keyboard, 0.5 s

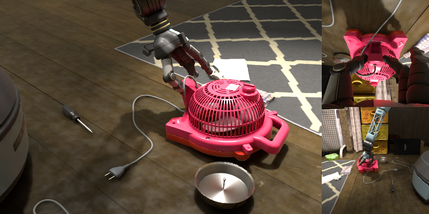R 86 563 1036, 43 86 -27, 55 -1 84, 37, tips 0 -32 175, 30 102 174, 0 28 178, -30 95 176. Camera 707, 1 53 85, 100 -1 0

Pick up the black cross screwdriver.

> z13 thumb 0 -5 0 index 0 19 -14 middle 0 6 0 ring 0 25 -15
